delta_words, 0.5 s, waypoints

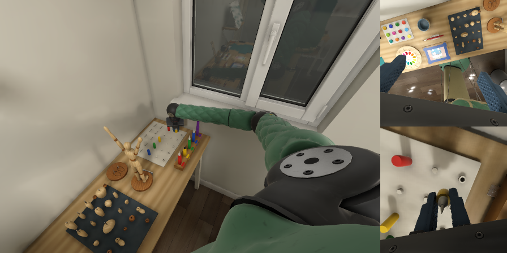R -94 797 794, 0 98 18, 99 -2 10, 19. L -545 101 133, 0 100 0, 80 0 60, 110. Base. Head -37 43. Camera 1652, 0 69 72, 100 -1 0

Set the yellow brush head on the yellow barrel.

R right 42 up 54 near 114 tipnear 3 ccw 55 close 18 L right 1 up 1 B500500500
